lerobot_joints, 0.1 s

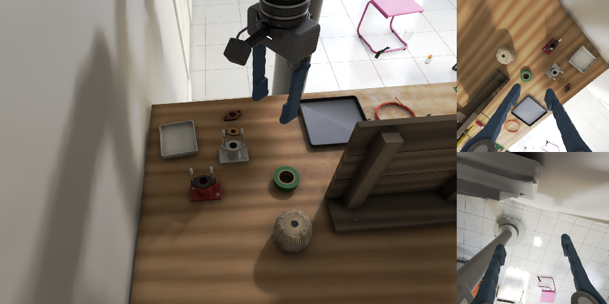R joints 95 -16 63 131 14 138 8, 268 -454 327, 0 0 -100, 0 -100 0, 124. L joints 101 -7 87 86 40 117 71, 487 545 268, -1 0 -100, 17 -98 0, 56. Camera 727 859 655, -25 -54 -81, -88 47 -4
{"right_j1.pos": 95.1, "right_j2.pos": -16.0, "right_j3.pos": 62.8, "right_j4.pos": 130.5, "right_j5.pos": 14.4, "right_j6.pos": 137.8, "right_j7.pos": 8.2, "right_grip.pos": 100, "left_j1.pos": 100.6, "left_j2.pos": -7.4, "left_j3.pos": 87.4, "left_j4.pos": 86.5, "left_j5.pos": 40.1, "left_j6.pos": 116.5, "left_j7.pos": 71.4, "left_grip.pos": 45}

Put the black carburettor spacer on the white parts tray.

{"right_j1.pos": 95.1, "right_j2.pos": -16.0, "right_j3.pos": 62.8, "right_j4.pos": 130.6, "right_j5.pos": 14.4, "right_j6.pos": 137.8, "right_j7.pos": 8.2, "right_grip.pos": 100, "left_j1.pos": 96.9, "left_j2.pos": -7.4, "left_j3.pos": 88.7, "left_j4.pos": 77.1, "left_j5.pos": 45.9, "left_j6.pos": 114.7, "left_j7.pos": 70.2, "left_grip.pos": 45}
